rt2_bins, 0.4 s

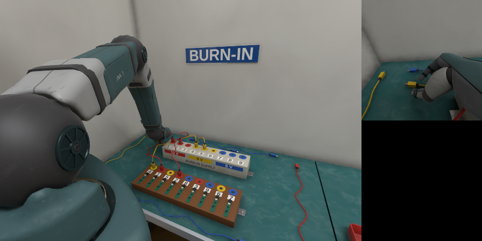R 574 471 39, 3 69 -73, 100 -5 0, 14, tips 15 27 124, 15 67 125, 6 43 74. Base. Camera 62 -236 508, 64 66 -39, 70 -71 -6

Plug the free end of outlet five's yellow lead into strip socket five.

0 138 141 117 128 128 128 218 128 128 128 128 128 128 128 128 128 128 128 128
